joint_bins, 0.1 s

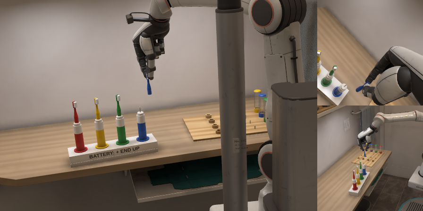R joints -34 0 92 -25 61 -2, 547 320 273, 0 -1 -100, 92 39 -1, 0, tips 21 52 176, 23 80 178, 10 64 90, -14 60 80, -31 59 72. Torso joints 407. Camera -914 320 639, 95 -2 -31, -4 -100 -8

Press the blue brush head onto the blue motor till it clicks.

124 130 129 127 124 133 0 128 128 128 128 128 128 128 128 128 128 128 128 128 128 128 128
